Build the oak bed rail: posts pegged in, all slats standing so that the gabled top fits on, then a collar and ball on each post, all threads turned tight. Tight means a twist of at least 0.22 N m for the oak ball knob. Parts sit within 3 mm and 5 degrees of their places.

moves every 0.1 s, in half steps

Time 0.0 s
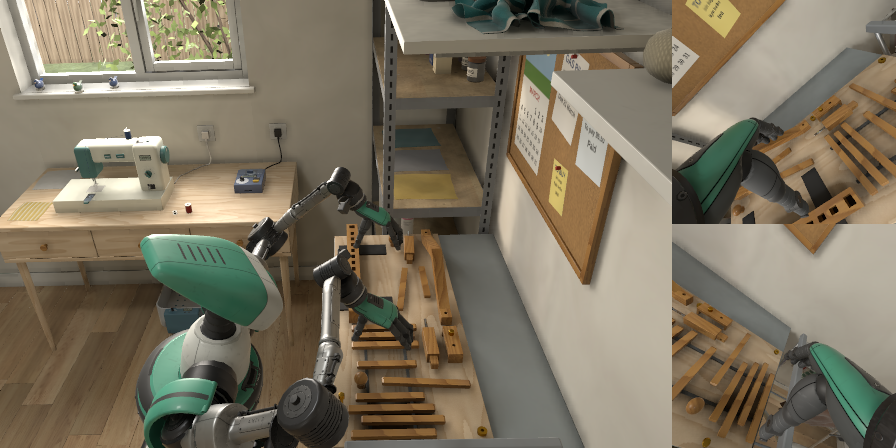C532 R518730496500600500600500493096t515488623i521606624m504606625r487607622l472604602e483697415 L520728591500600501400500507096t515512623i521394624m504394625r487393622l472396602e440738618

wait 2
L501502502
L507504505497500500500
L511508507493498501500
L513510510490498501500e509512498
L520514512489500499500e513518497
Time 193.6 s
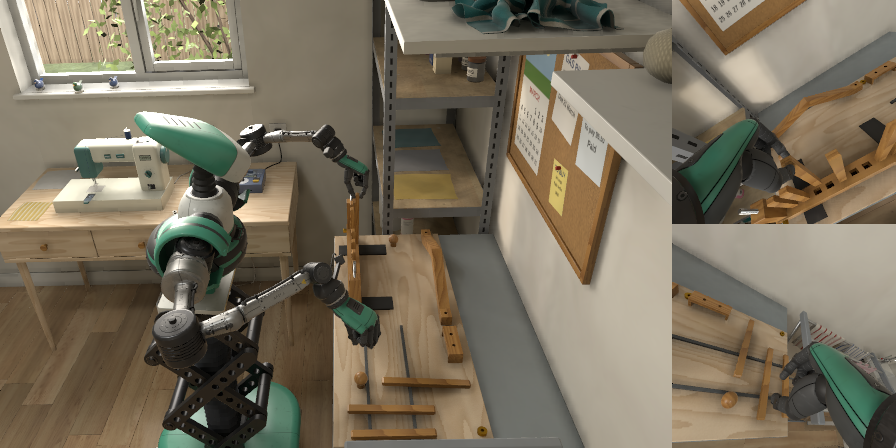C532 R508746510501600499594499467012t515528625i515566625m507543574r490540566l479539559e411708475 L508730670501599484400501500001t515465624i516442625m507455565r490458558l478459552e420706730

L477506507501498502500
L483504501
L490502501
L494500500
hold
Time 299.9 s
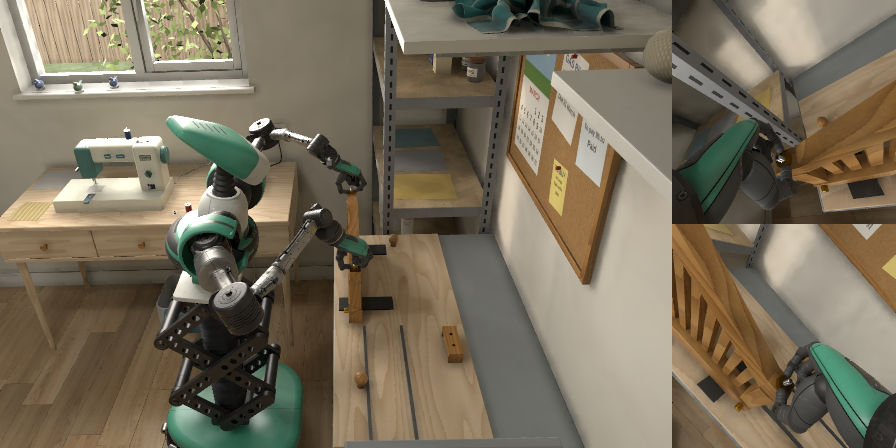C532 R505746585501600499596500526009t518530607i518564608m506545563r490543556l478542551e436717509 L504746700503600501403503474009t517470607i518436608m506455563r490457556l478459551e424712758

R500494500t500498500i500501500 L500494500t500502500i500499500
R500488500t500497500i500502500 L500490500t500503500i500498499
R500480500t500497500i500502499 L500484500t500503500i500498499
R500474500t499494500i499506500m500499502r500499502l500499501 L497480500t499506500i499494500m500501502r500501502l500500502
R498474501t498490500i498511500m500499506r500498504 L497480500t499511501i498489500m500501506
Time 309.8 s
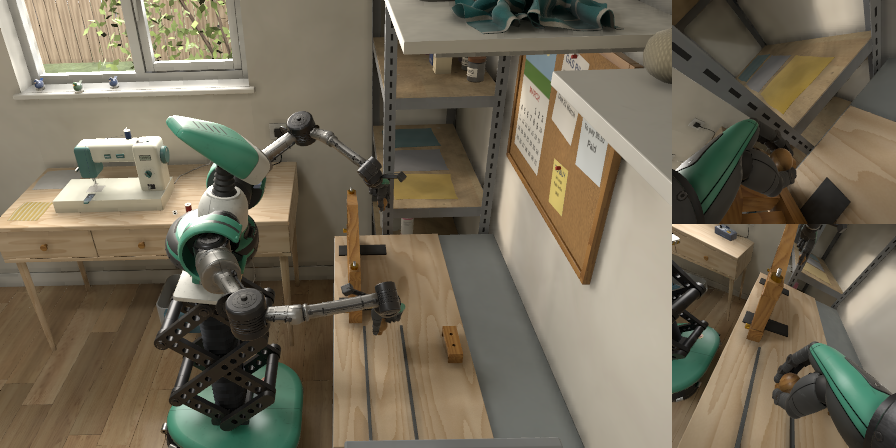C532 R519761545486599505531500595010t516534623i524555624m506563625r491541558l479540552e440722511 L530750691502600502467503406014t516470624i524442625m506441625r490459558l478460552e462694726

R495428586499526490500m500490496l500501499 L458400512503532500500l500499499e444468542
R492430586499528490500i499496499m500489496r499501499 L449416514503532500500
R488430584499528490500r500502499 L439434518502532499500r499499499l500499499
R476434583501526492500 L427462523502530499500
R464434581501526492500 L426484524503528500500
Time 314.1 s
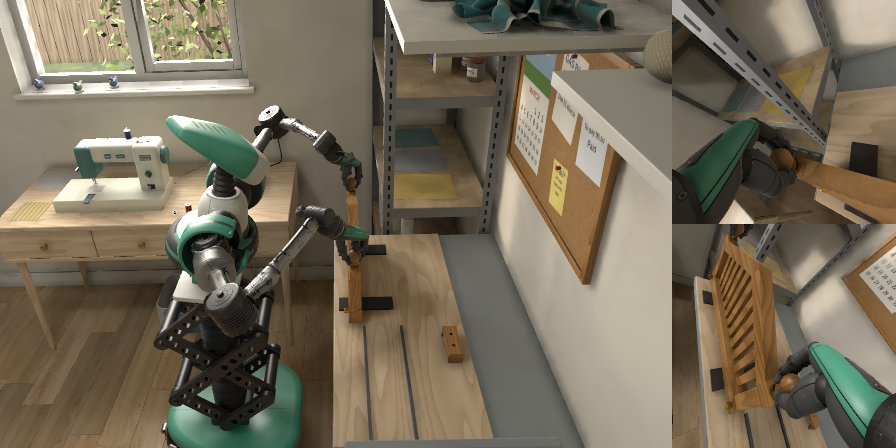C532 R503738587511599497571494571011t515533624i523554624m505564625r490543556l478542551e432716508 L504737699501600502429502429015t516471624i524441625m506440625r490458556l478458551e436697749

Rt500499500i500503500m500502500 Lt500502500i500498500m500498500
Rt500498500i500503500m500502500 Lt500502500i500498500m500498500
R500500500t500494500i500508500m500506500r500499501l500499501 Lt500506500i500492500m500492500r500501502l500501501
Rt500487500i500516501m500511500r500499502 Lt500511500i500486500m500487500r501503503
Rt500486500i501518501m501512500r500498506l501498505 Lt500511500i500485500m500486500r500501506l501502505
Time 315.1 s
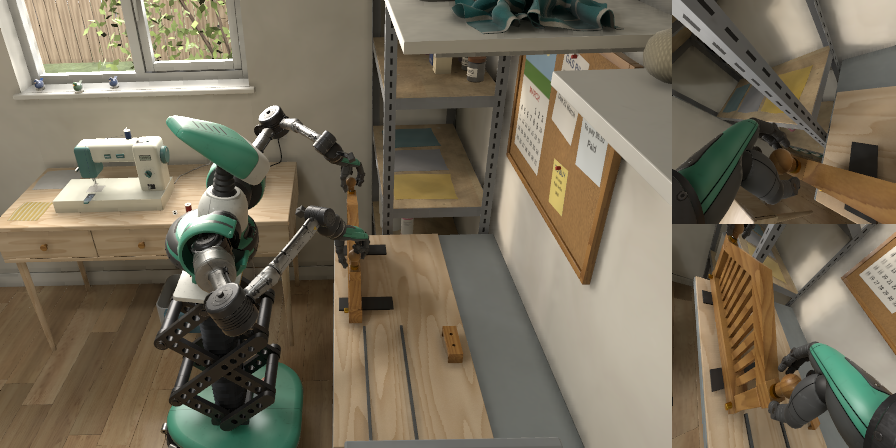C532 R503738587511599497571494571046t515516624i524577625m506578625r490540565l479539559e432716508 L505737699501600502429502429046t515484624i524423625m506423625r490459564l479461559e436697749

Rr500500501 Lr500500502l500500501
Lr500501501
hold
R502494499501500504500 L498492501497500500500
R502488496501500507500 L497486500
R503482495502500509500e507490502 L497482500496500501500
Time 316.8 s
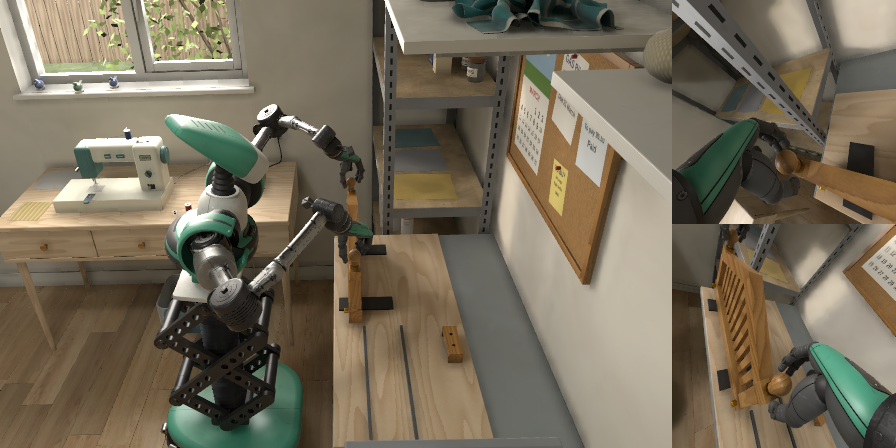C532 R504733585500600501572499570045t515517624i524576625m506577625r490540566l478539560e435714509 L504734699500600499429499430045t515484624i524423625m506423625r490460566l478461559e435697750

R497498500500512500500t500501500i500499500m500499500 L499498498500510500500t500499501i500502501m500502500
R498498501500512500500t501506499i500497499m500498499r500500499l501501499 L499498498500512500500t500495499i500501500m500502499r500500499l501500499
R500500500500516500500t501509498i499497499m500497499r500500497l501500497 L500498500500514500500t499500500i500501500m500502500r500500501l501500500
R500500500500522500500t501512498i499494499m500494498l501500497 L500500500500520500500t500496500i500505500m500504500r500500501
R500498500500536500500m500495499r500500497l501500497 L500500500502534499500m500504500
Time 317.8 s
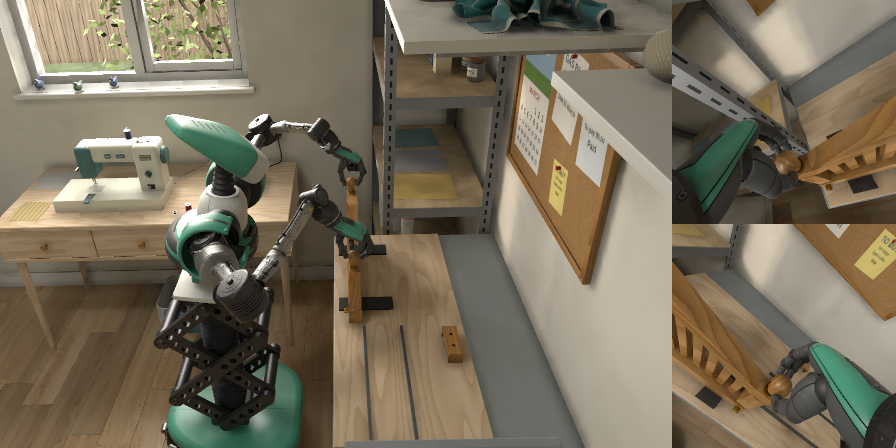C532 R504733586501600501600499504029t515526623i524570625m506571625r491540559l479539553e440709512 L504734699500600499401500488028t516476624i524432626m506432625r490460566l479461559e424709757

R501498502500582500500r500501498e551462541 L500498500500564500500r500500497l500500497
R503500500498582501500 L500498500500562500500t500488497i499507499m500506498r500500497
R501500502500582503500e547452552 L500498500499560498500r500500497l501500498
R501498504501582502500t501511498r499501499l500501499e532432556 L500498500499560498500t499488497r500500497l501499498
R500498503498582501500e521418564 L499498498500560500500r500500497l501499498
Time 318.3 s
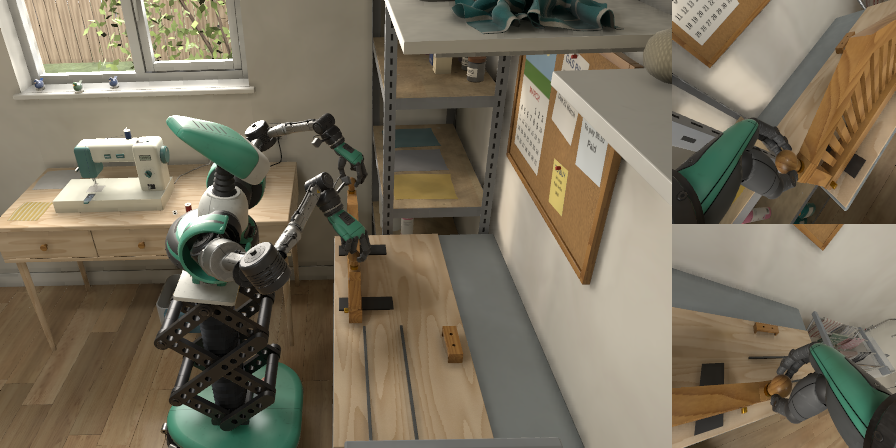C532 R504733587500600502576501435029t515526624i524569625m506571625r490541557l479540552e452696525 L504734699500600499410500544026t516474624i523433626m506433625r490460561l479460555e420715759

R500500503498582501500e510414570 L499498498500560500500l500500498
R500500503500582500500i499494499r500501499l500501499e504418575 L500498500500560500500r500499497l500500498
R501498502500580500500e497422579 L500498500500562500500
R501498502500580500500e497434579 L499498498499564498500
R503498500500580500500 L499498498499564498500r500499499l500499499
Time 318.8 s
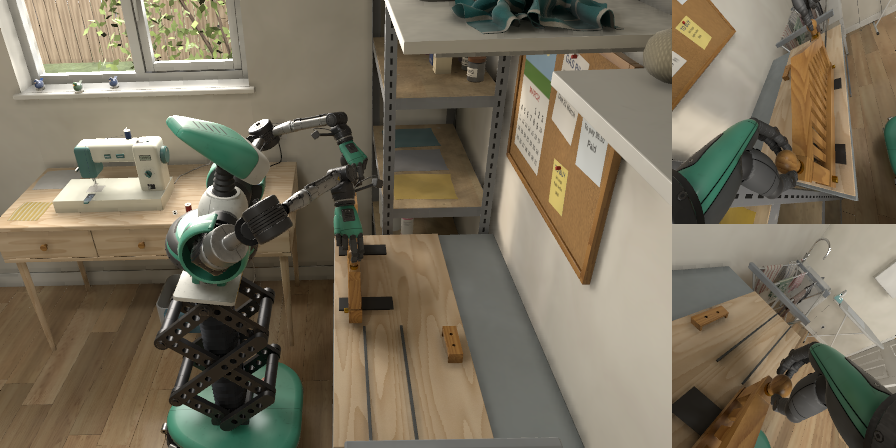C532 R504733587500600502510502401029t515526624i524569625m506571625r490542556l478542551e453676544 L504734699499600499448501585026t516474624i523433626m506433625r490459558l479460552e425713758

R503500500500576500500e516482555 L500498500502562499500e532474486
R503502500498570501500e510484549 L500498500502558499500
R500502500500554500500 L498498501500544500500i500506498r499499499l500499499
R499504498500536500500 L498500501500530500500
R497504500500518500500 L497500500500516500500
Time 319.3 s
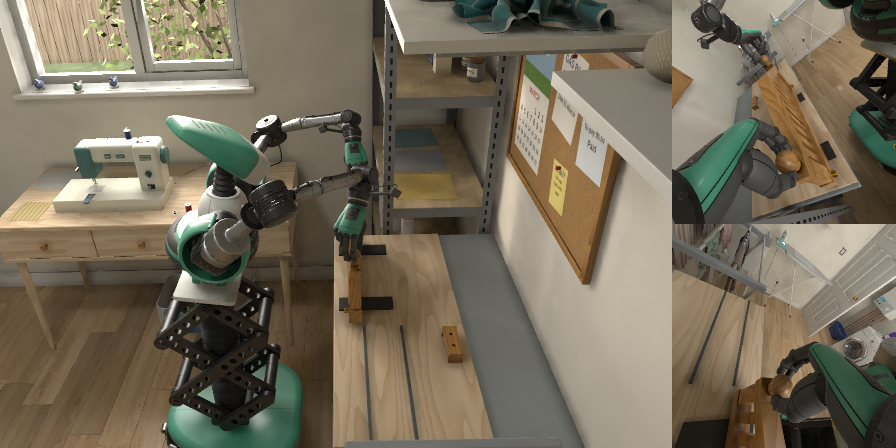C532 R505733587500600502456502410029t515526624i524569625m506571625r490542556l478542551e456673554 L504734699500600499490501600026t516474624i524433625m506433625r490458556l478458551e432708755

R498502501500506500500
hold
R500502500
hold
hold
R496500501498486501500t501505499i499497500m500496499 L500496500500490500500t499494499i499503499m500503499
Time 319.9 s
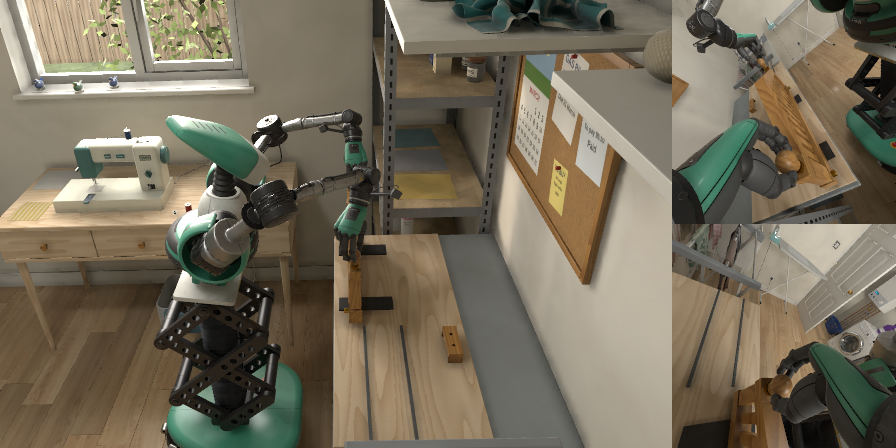C532 R505733587500600502453502412029t515526624i524569625m506571625r490542556l478542551e456673554 L504734699500600499492501600026t516474624i524433625m506433625r490458556l478458551e432708754

R494498502498468501500t500501500i500499500m500499500 L499496498500474500500t501500500i500501500m500501500
R494496502500444500500t499499500i500501500m500501500e480490483 L499494498502454499500t500501500i500499500m500499500
R493496501500424500500t498498500i500501500m500502500 L499494498500438500500t501501500i500498500m500498500
R493496498500406500500t499498500i500502500m500503500 L499496498500424500500t501501500i500497500m500498500
R496498498500394500500t500497500i500502500m500503500e460506432 L500496497500418500500t501502500i500497500m500497500
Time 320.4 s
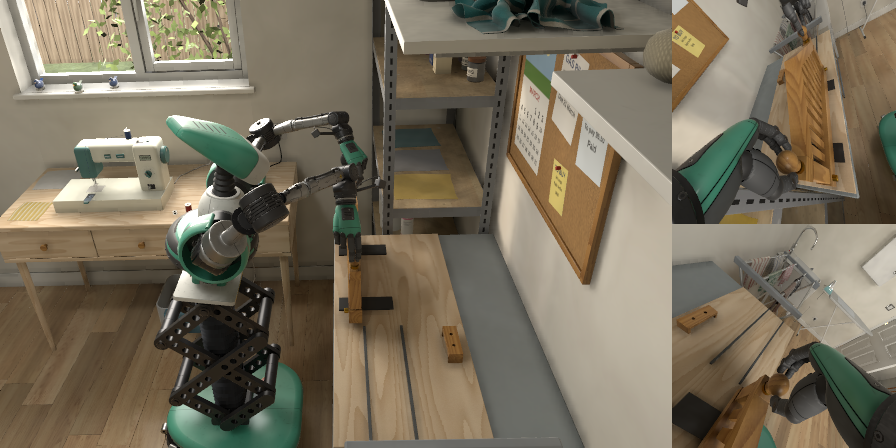C532 R504732587500600501517501401035t516524624i524573626m506574626r490542556l478542551e451672547 L504733699500600499443501582032t515478624i524430625m506430625r490458556l478458551e425712757

R497498497502390499500i500502500 L502496499500416500500t500505500i500495500m500495500r500500503l501502502
R499498496502390499500t500498500e462548403 L502498499500418500500t500505500r500501504l500501503
R499500496500390500500t500498500r500500501l500500501e470576397 L500498500500418500500t500503500r501503505l501502506
R500500494500392500500t500498500r500500503l500499503 L500500500500418500500t499500500r500501506l500501504
R500500494500392500500t500498500r500499503 L501500502500418500500t500499500
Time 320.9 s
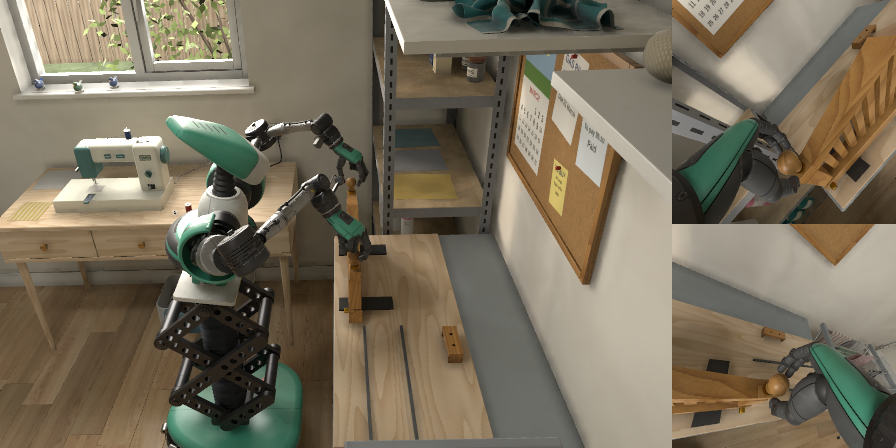C532 R504732587500600501593500463039t515521624i524575626m506575626r490542558l478541553e440686523 L504733699500600499402501520041t515482624i524426625m506426625r490460563l478460557e421714759

R500500497500392500500r500497504l501498505 L501500502500416500500r500499503l500500502e522462489
R502500496502396499500r500499505l500500503 L500498500498412501500r500500502
R502500496503400500500t500499500l500500503 L500498500500410500500
R503500497501404502500r500501503l500500502 L499500498501410502500l500500501
R504500499501406502500r500500502 L500500500500410503500
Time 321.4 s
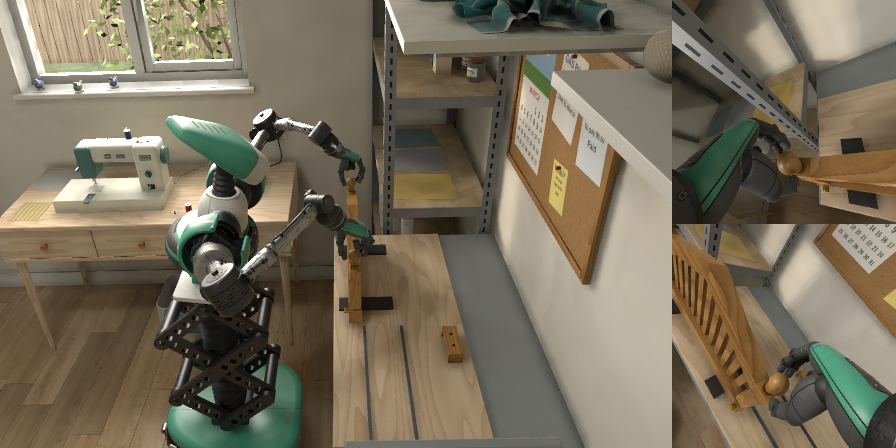C532 R504732586501600500585499552041t515519624i524575626m506575626r490541564l478540557e431703510 L504733699501600499418500442040t515481624i524426625m506426625r490460566l478460559e430702753

R501500502503408500500r500500502l500500501e506514498 L500500503500408503500e558438451
R501500502503408500500l500500501 L500498503501408502500
R501498502500404500500r500500501 L500496500501408502500e554446440
R501500502500398500500 L502500496500408503500e546444437
R504502502500392500500l501499501 L503500497498408501500e534438432
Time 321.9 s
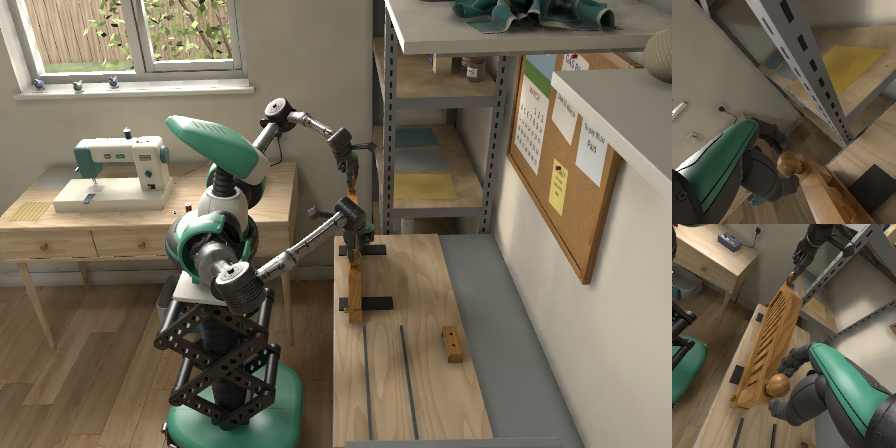C532 R504732586501600501513499599041t515519624i524575626m506575626r490541566l478540559e438705513 L504732699500600499489499401040t515481624i524426625m506426625r490460566l478460559e444687739

R503502500500392500500 L502500499500410500500e524438430
R502502499500396500500 L500502500500414500500e519450433
R502502499500406500500 L499502498500422500500e517464443
R502502499500426500500 L499502498500440500500e513480460
R502500499500450500500 L498502501500460500500
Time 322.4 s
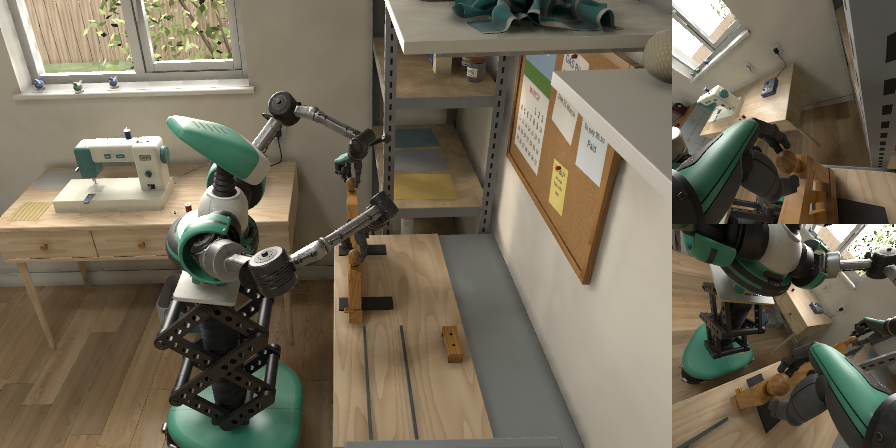C532 R505733586501600502436499577041t515519624i524575626m506575626r490540566l479539559e455702525 L504733699501600500554499416040t515481624i524426625m506426625r490460566l478460559e449675724

R499502498500474500500 L497502503498480501500
hold
L499500498500500500500
L499500498e499494496
hold
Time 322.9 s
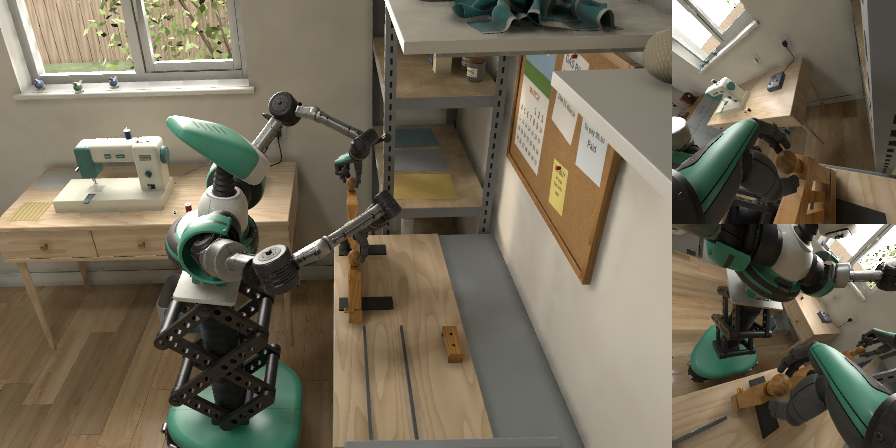C532 R505733585501600502431499572041t515519624i524575626m506575626r490540566l479539559e457703527 L504733699500600499559499419040t515481624i524426625m506426625r490460566l478460559e450675723

hold
R501500502497506500500t500502500i500497500m500497500 L500502500500504500500t500497500i499503500m500503500l501501501
R501500502497512500500t500505500i500494500m500495500 L502502499500510500500t500495500i499505500m500505500
R498498501497520500500m500494500 L500500500500516500500t500495500i500505500
R497498500500528500500t500504500i499500500m500494500 L500498500500522500500t500496500i500505500m501505500
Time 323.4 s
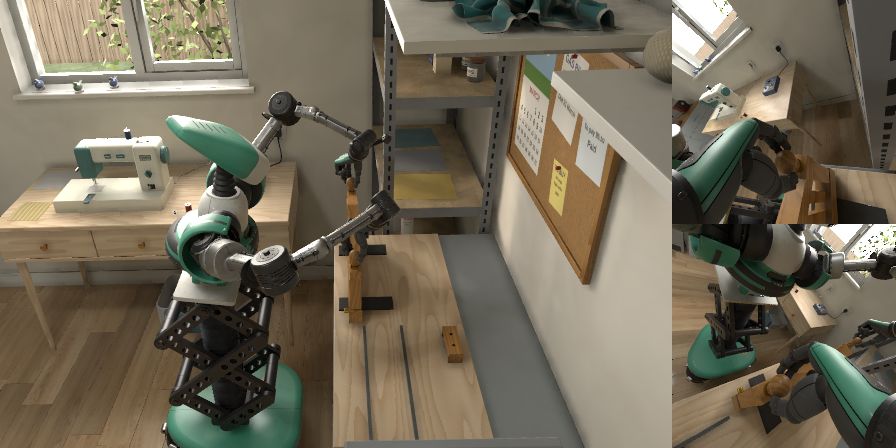C532 R505733586500600499439501580032t515523624i524570626m506571626r490540566l479539559e456703526 L504734699500600499552499414031t515477624i524431625m506430625r490460566l479461560e449675723

R497498500502542499500t500503501m500499500 L499498498500536500500t500496500
R497498500502558499500t500502500i499497499m500498499e459500464 L499498498500550500500t500498500i500501500m500501500
R496498498500572500500t500506499i500493499m500496498r500500498l500500499 L497498497500562500500t500494498i500502499m500502498r500500499l500499498
R496498498500582500500t501511497i500491498m500493497r500500497l500500497 L497498497500568500500t500489497i499505499m500505498r500500497l501500497
R494498500502584499500t502512497l501500497 L499498498500572500500t500489497l501500497e473526549
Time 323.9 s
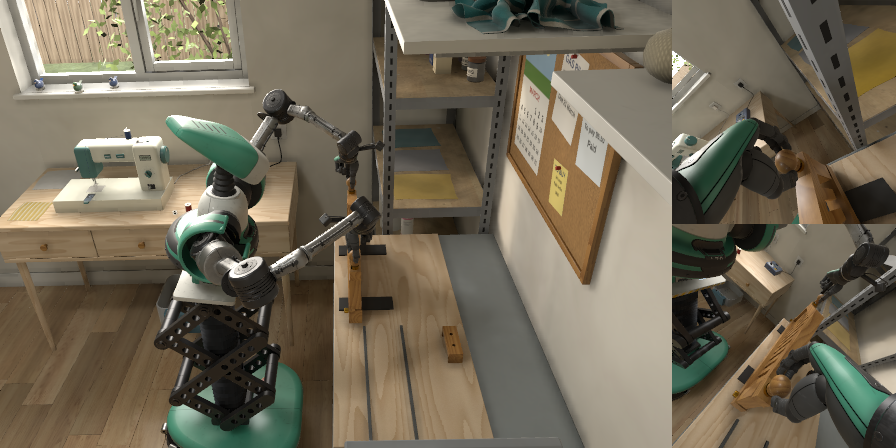C532 R504733586500600500496500600029t514524624i524568625m506570625r490540564l479539557e445704517 L504734699500600499502499400027t516474624i524432625m506432625r490460564l479461558e444676729

R496498501502584499500t503513497i499493499m500492498r500500497e439506465 L499498498499572498500t500489498i499507499m500506499r500500497l501500497e474542559
R497498500502582499500r500500497l501501498 L499498498499572498500r500500497e474552562
R496498501500580500500l500500498 L497498500499572498500m500507498l500500498e475560560
R497498500500578500500r500500497l500500498 L497498500500572500500r500500497l500500498
R497498500502574499500l500500498 L500498500500572500500e466560553
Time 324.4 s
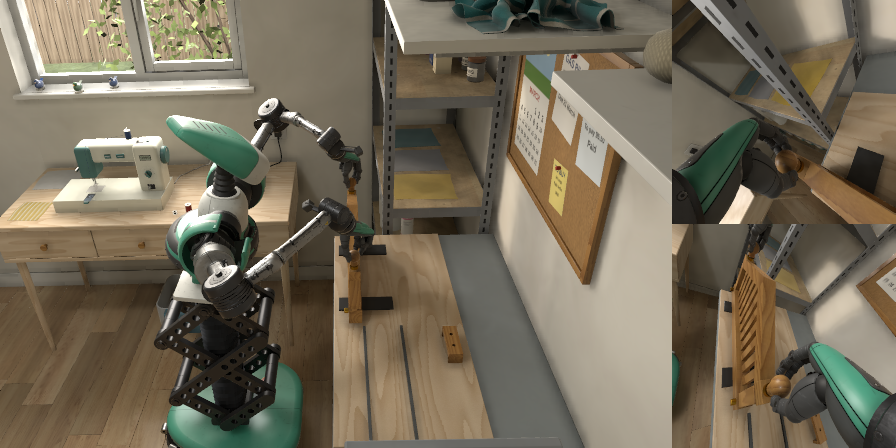C532 R504733586501600500564499577029t515524624i524568626m507569625r490540560l479539554e432705510 L504734699500600499439499421026t516474624i524433626m507433625r490460560l479461554e437689745

R499498498502572499500t503513497r500501497l500501498 L500498500499572498500t499488497m499506498r500499497l500499498
R499498498501572502500t503512498m499493498l500501498 L498498501499572498500
R498498501500574503500t502510498i499495499m499494498 L498498501500572500500e462566538
R498500504500576500500t502509498r499501498l500501499 L500498500500570500500r500499499l500499499
R498500504500578500500t502510498l500501499e521456524 L498498501499570498500
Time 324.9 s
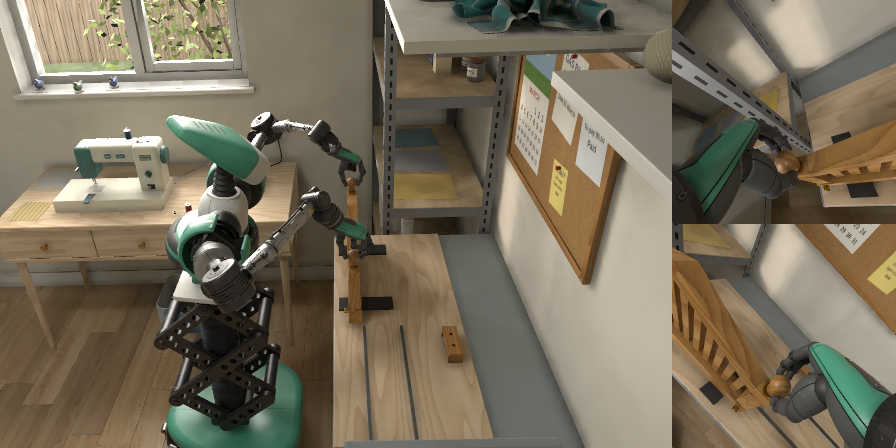C532 R504733586501600501598499519029t515524624i524568626m506569625r490542557l479541552e432701511 L504734699500600499403499474026t516474624i523433626m505433625r490459557l478459552e428706755

R498500501500580500500t502511497i499494498r499501499 L498498501499570498500
R498500504498582501500t502513497m500493498r500502499 L500496500502568499500r499499499l500499499
R500500506498584501500i499493499e542434556 L500496500502566499500
R501500504498586501500i499493499 L500498500499564498500
R500500503500586500500 L499496498499564498500
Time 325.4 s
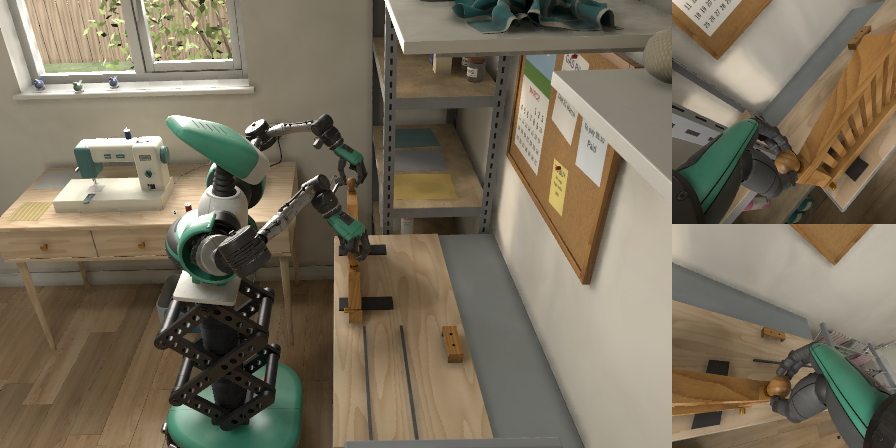C532 R504733587501600501584500446029t515525624i524568626m506569626r490543556l478542551e441686523 L504734699500600499406500535026t516474624i523433626m505433625r490458556l478458551e421714759

R501500504500586500500e544452573 L499496498500562500500
R501500504500586503500 L499496498500562500500
R501500504500586503500 L499498498500562500500
R501500504500586503500e537480568 L500496497499564498500
R503500503498586501500e524470571 L500496497499566498500e525480492
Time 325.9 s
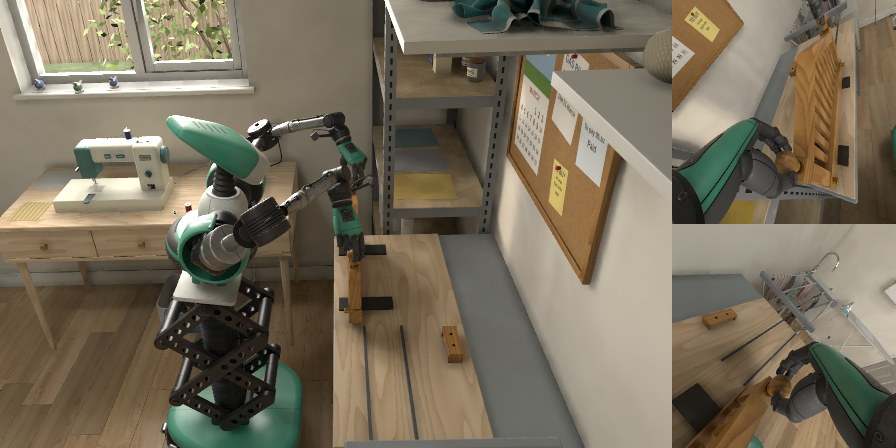C532 R504733587500600501521501402029t515525624i524569626m506570626r490543556l478542551e452678541 L504734699500600499441501581026t515475624i523434625m505433625r490458556l478458551e423714758

R503500503500586500500e519474568 L497498497500566500500
R501500504501580502500e514478559 L496498498500564500500
R500502503501572502500e512486551 L496500498500560500500
R501502502503558500500 L497500500500548500500
R500504503503540500500 L497500500500534500500
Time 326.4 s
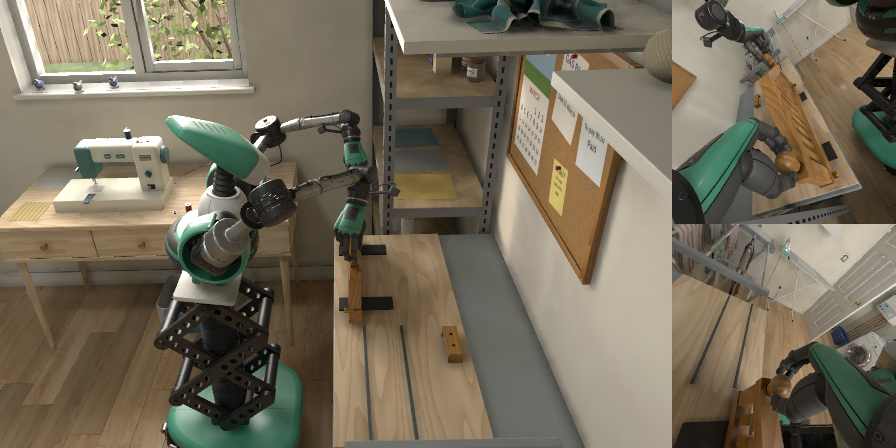C532 R505733587501600500459500409029t515526624i524569626m506570626r490543556l478542551e455673554 L504734699500600498488502599026t515475624i523434625m505433625r490458556l478458551e431709755

R500504503501522502500 L497500500501518502500
hold
hold
hold
R496500501503486500500t502506499i499496499m500496499 L500496500502490499500t500494499i500502499m500502499
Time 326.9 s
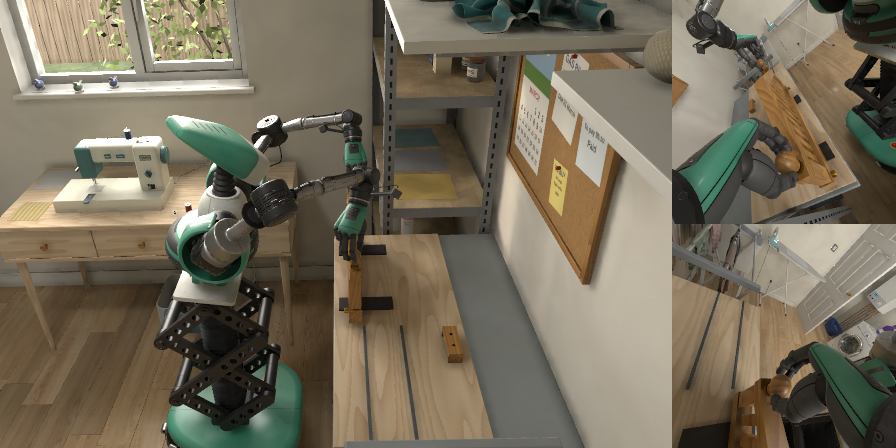C532 R505733587501600500454500411029t516525624i524569626m506570626r490543556l478542551e456673555 L504734699500600499492501600026t515475624i523434625m505433625r490458556l478458551e432708754

R493498501504468502500t499500500i500499500m500499500 L500494500502474499500t500501500i500501500m500501500
R493496501503444503500t499499500i500501500m500501500e479490478 L499494498500454500500i500499500m500499500
R493496501501424502500t498499500i500502500m500502500 L499494498500436500500t500501500i500498500m500499500
R493496501500406500500t499498500i500502500m500503500 L499496498500424500500t501501500i500498500m500498500
R496498498500396500500t500497500i500502500m500503500e458506433 L500496497500418500500t501502500i500497500m500497500
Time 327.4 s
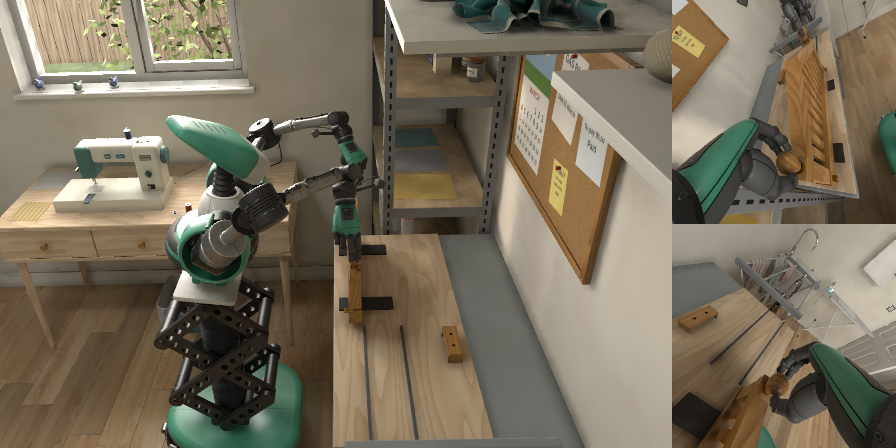C532 R503733587500600501518501402035t516523624i524573626m506572626r490543556l478542551e450672547 L504733699500600499443501582032t515478624i524431626m505430626r490458556l478458551e425712758

R499500496501392502500t500496500i500505500m500504500r500498504l500500502 L502498499500416500500t501505500i500494500m500494500r500500503l501502502
R499500496501390502500i499504499l500499503e464550402 L502498499500418500500r500501504l500501503
R499498496502390499500i499501499m500501499r500498507l501498506e467576394 L502498499500418500500t500502500m501497500r501503505l501502506
R500500494502392499500t500499500r500500504 L500498500500418500500r500501505l500500504
R500500494500392500500i500499500r500500504l500500503 L500500500500418500500t500499500r500500504l500500502
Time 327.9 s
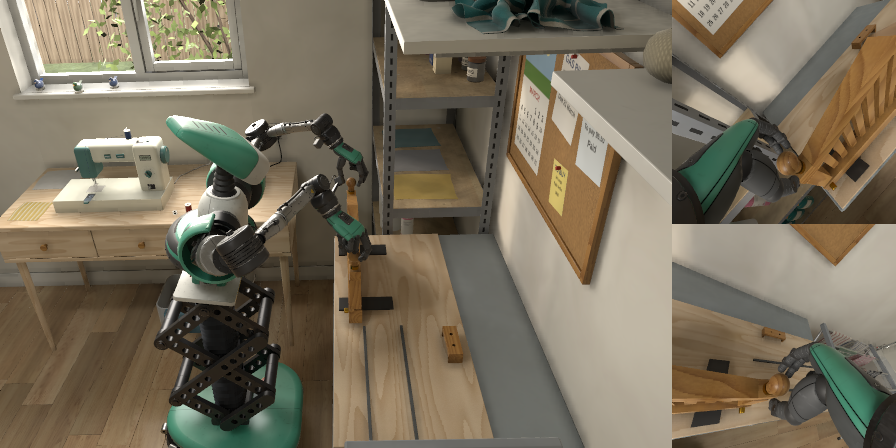C532 R503732586500600501593500463040t515520624i523575625m506575625r490541563l479540557e440686523 L504733699500600499402500520041t515482624i524425626m506425626r490460563l478460557e421714759

R502500496500392500500l500500502 L501500502500416500500r500499503l500500502e524462488
R502500496501396502500r500500502l500500502 L501500502500412500500r500500502
R502500496503400500500 L501498502500410500500r500500502
R503500497503404500500r500499501 L500500500500410503500l500500501
R503500500503408500500r500499501l500499501e494526490 L500500500500408503500e559436458
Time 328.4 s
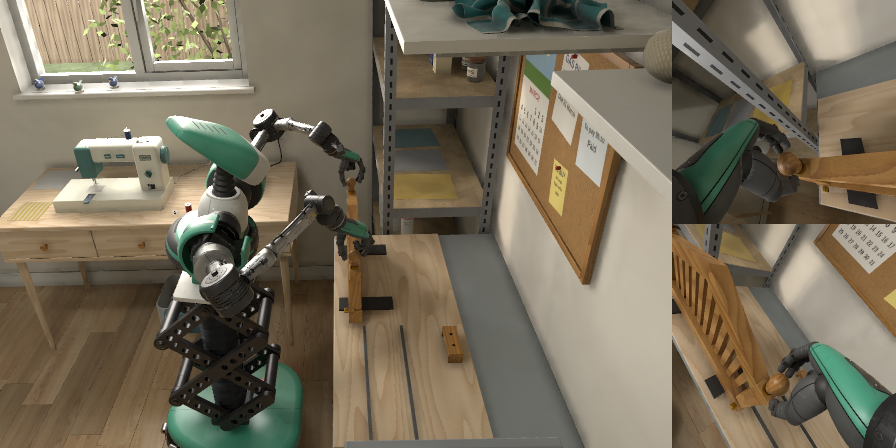C532 R504732586501600501585499552040t515519624i523575625m506575625r490541565l478540559e431704510 L504733699501600498418500442041t515481624i524425626m506425626r490460566l478460559e431702753

R501500502501408502500 L498500501501408502500
R501500502500408500500 L498498501501408502500l501501501
R503502503500404500500 L502500499500410503500e554448443
R504502505500398500500 L503502497500410503500e543440437
R503500503500394500500 L502500499501408502500e532436430
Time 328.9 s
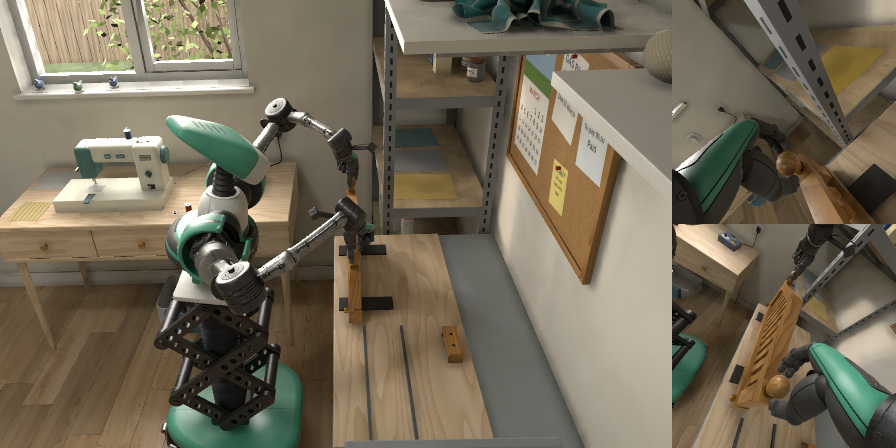C532 R504732586501600500513500599040t515519624i523575625m506575625r490540566l478539560e438704513 L504733699500600499489499401041t515481624i524425626m506425626r490460566l479461560e444687739

R503502500500392500500 L500502497500408500500e524440430
R503502500500396500500 L500500497500414500500e519450433
R503502500498406501500 L500500500500422500500e516464444
R502502499498428501500 L498502501500440500500e513480463
R502500499498450501500 L498504501500460500500
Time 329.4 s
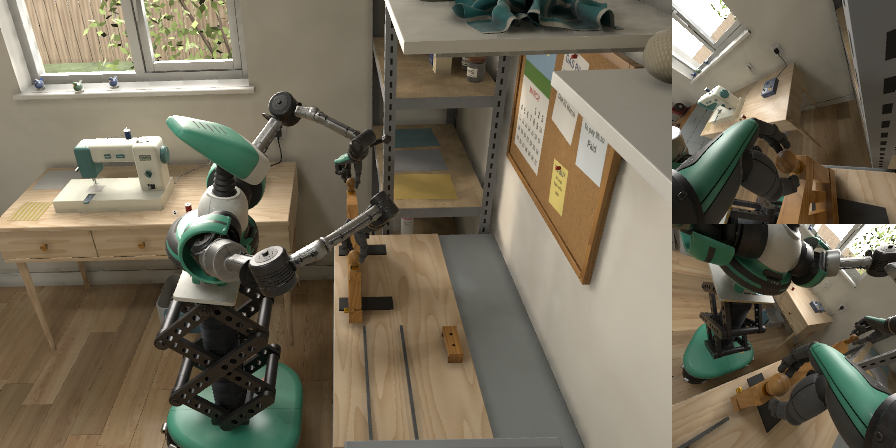C532 R505733586500600500437500578040t515519624i523575625m506575625r490540566l478539560e456702525 L504733699500600500554500416041t515481624i524425626m506425626r490460566l479461560e449676724

R499500498500474500500 L498502501498480501500e504496489
hold
L499498498500500500500
hold
Rt500503500i500497500m500498500 Lt500497500i500504500m500504500
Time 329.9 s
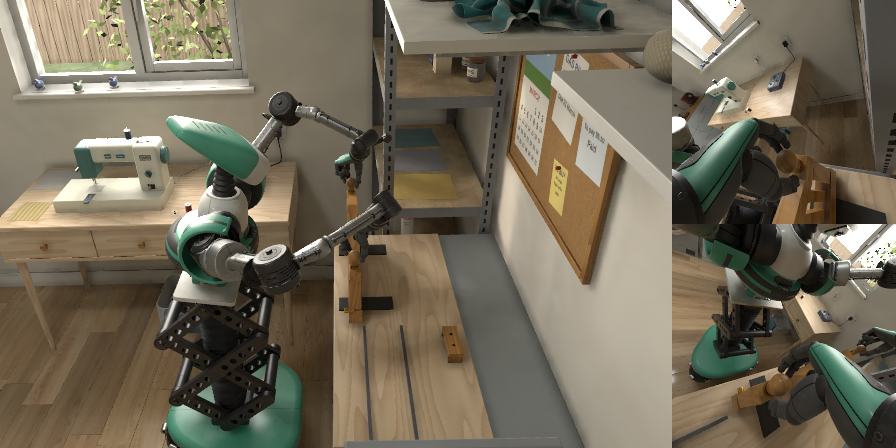C532 R505733586501600501431500573040t515519624i523575625m506575625r490540566l478539560e458703527 L504733699500600499559500419041t515481624i524425626m506425626r490460566l479461560e450675722

R500500500500506500500t500505500i500495500m500495500 L500500500500504500500t500495500i500506500m500506500
R500498500500512500500i500495500 L500500500500510500500t500495500i500506500m500506500
R499498498499520498500t499504500i500498500m500495500 L498498501500516500500t500495500i500505500m500505500
R499498498499526498500t499500500m501500500e480496483 L500498500500522500500t499496500m500501500
R497498500500542500500t501505499i500497499m500498499l501500499 L499498498500536500500t500497499i500502499m500502499
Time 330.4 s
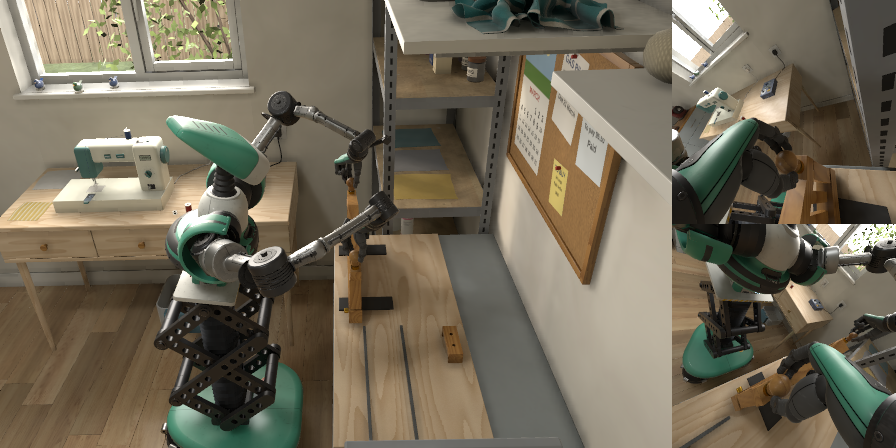C532 R505733586501600500445501584033t514524625i524571626m506571626r490540566l478539560e455702525 L504734699500600499547500412029t516476625i524432626m506431626r490460566l479461560e449675723

R497500500500558500500t502509498i500495499m500496498r500500497l501500497 L499498498499550498500t500492498i499504499m500504498r500500497l500500498
R496500498500572500500t502512497i499494499m500494498e447508456 L499498498499562498500t500488497i499506498m500507497l501500497
R494498500502582499500r500500497l501500497 L497498497500568500500r500500497e474514541
R494498500502584499500t502511498i499493499m500493499r500500497l501501497 L497498497500572500500t500488497i499507498m500507498r500500497l501499497
R496498501502584499500 L499498498499572498500r500500497e474538556
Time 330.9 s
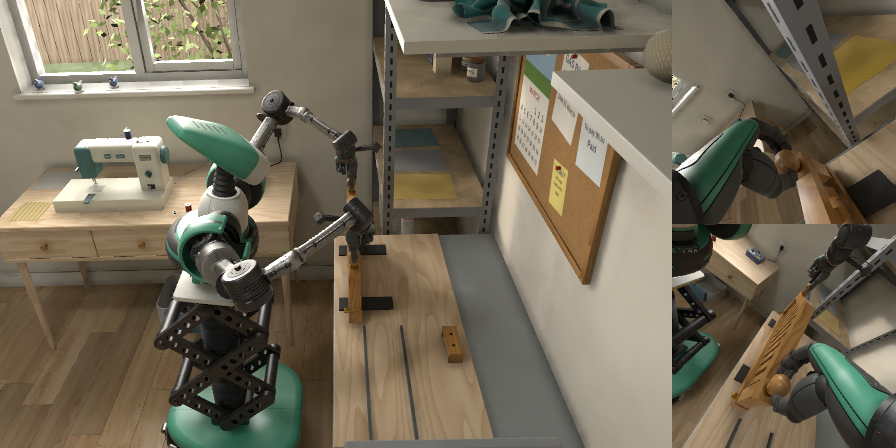C532 R504733586500600500512500599029t514525624i524570625m506570625r490540561l479539555e442704515 L504734699500600499488499401026t516474624i524433625m506432625r490460562l479461556e443678732

R496498501502582499500r500500497l500500498 L499498498500572497500r500500497l500500498e474548559
R496498501500580500500t503512497r500500497l500500498 L499498498502572499500r500500497l500500498e474554559
R496498498500578500500 L499498498500572500500
R496498498502574499500 L497498500500572500500t499489497r500499497l500499498e466562555
R497500500500572500500r500501498l500501499 L497496500499572498500
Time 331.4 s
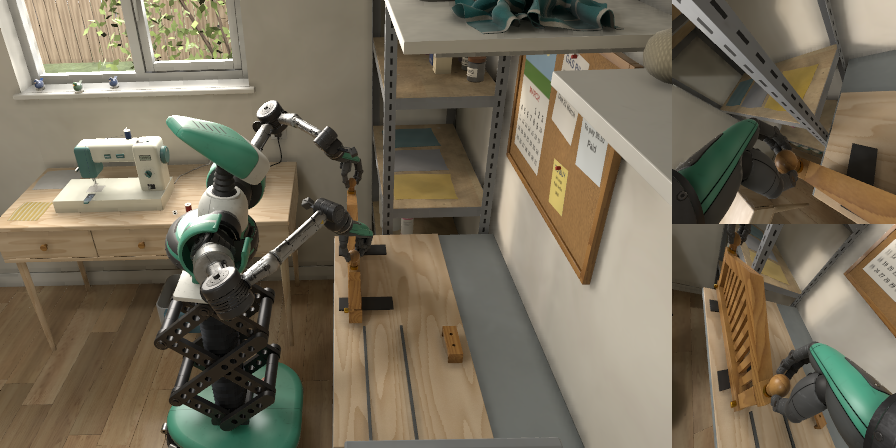C532 R504733586501600502574499567029t515525624i524569626m506570626r491540558l479540553e431706509 L504734699500600499429500429026t516474624i524433625m506433625r490459558l479460553e435692747

R498500501500572500500 L498498501499572498500
R498500501498574501500e502474509 L500498500500572500500r499499499l500499499e464568538
R498500501498574501500t503512497r499501499l500501499 L500498500500572500500
R500500503497578500500 L500498503500570500500
R500500503497580500500e530446535 L498496501499568498500r500499499l500499499
